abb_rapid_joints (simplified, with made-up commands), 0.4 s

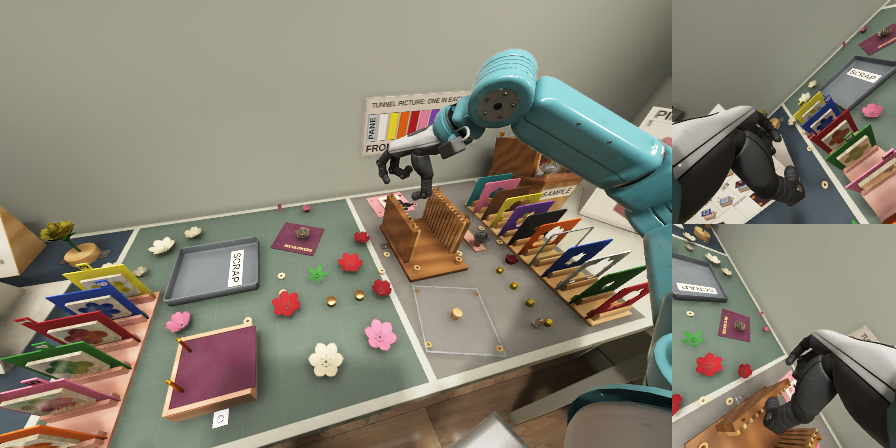R joints 77 75 -42 121 77 -81 30, 499 -330 182, 0 0 -100, 97 22 0, 38, tips 15 11 114, 15 83 115, 6 44 74. L joints 64 68 -24 122 73 -89 28, 498 325 184, 0 0 -100, -98 22 0, 27, tips 16 -18 107, 16 -76 107, 6 -43 74. Torso joints 195. Base. Head -26 42. Camera 192 -38 454, 67 -33 -67, -44 -90 0
T_ROB_R: MoveAbsJ [77.4,74.9,-42.3,121.2,77.4,-80.7,29.5], v10, fine, tool0;
T_ROB_R: g_MoveTo 37.6;
T_ROB_R: Set_thumb [15.0,10.7,113.6];
T_ROB_R: Set_index [15.0,82.8,114.8];
T_ROB_R: Set_middle [6.4,43.9,74.0];
T_ROB_L: MoveAbsJ [63.8,67.6,-23.9,121.7,73.1,-89.5,28.3], v10, fine, tool0;
T_ROB_L: g_MoveTo 27.1;
T_ROB_L: Set_thumb [15.9,-17.6,106.8];
T_ROB_L: Set_index [16.3,-76.0,107.2];
T_ROB_L: Set_middle [6.2,-43.5,74.1];
Set_torso [194.9];
Set_base [0.0,0.0,0.0];
Set_head [-26.1,42.0];

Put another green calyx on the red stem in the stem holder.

T_ROB_R: MoveAbsJ [77.6,74.5,-42.3,121.2,77.2,-81.1,29.7], v300, fine, tool0;
T_ROB_R: g_MoveTo 37.7;
T_ROB_R: Set_thumb [14.9,10.6,113.6];
T_ROB_R: Set_index [15.0,82.8,115.6];
T_ROB_R: Set_middle [6.4,43.9,73.8];
T_ROB_L: MoveAbsJ [63.5,67.8,-23.8,121.5,73.2,-89.2,28.0], v200, fine, tool0;
T_ROB_L: g_MoveTo 27.7;
T_ROB_L: Set_thumb [16.7,-17.4,106.5];
T_ROB_L: Set_index [16.3,-76.1,107.2];
T_ROB_L: Set_middle [6.2,-43.5,74.0];
Set_base [-17.9,-51.4,-2.9];
